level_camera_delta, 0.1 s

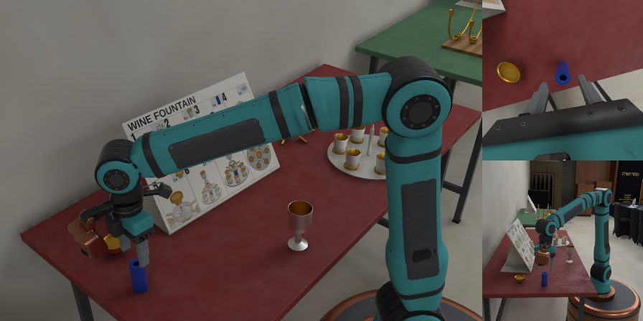R -233 789 824, 0 100 0, 70 0 -72, 58. Camera 899, 0 56 83, 100 1 0

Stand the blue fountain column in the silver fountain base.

R500516500500500500500
